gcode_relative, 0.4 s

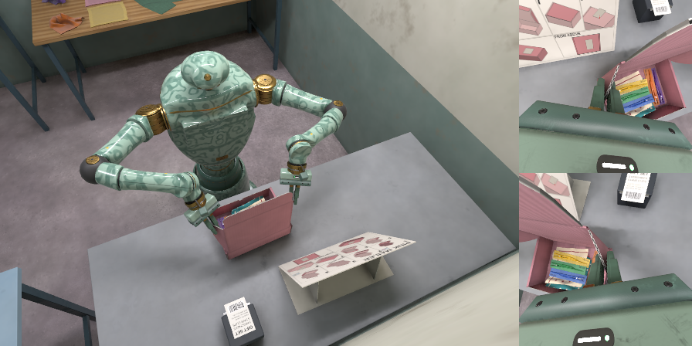R 567 -144 1026, 52 24 -82, 42 -91 0, 8. L 566 160 1025, 51 -26 -82, -44 -90 0, 7. Base. Camera 1017 -169 2039, -51 21 -84, 38 93 1

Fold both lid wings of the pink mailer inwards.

T1 G91 G1 X-0.7 Y1.4 Z-0.6 A0.1 B0.0 C-2.4 S4.5
T2 G91 G1 X-1.1 Y-1.3 Z-0.3 A-0.1 B0.0 C2.4 S7.9
